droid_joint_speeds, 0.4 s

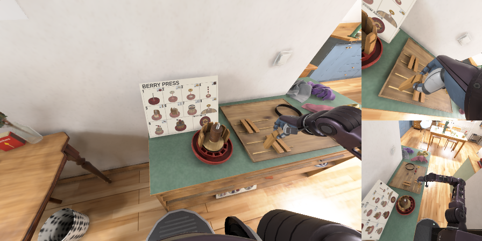R joints 106 112 -102 124 65 -65 31, 341 -457 989, -1 -7 -100, 96 -27 1, 11, tips 14 23 105, 13 57 105, 5 38 53, -8 37 47, -18 35 43. Torso joints 661. Base. Camera 127 -18 1382, 67 -13 -73, -19 -98 0

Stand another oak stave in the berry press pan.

[0.09, -0.41, -0.08, 0.44, 0.19, 0.06, 0.03, 1.00, 0.000, 0.000, 0.000, 0.000, 0.000, 0.000, 0.000, 0.000, 0.000, 0.000, 0.000, 0.000, 0.000, 0.000, 0.000, 0.003, 0.000, 0.000, 0.000]
